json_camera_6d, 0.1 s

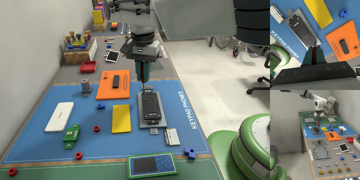R 29 -46 564, 5 80 60, -93 -18 31, 15. Base. Camera 1208, -4 -79 -61
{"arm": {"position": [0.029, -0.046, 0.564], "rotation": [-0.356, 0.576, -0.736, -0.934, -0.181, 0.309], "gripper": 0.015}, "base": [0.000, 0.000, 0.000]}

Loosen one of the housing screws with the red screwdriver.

{"arm": {"position": [0.029, -0.044, 0.565], "rotation": [0.172, 0.595, -0.785, -0.984, 0.136, -0.112], "gripper": 0.000}, "base": [0.000, 0.000, 0.000]}
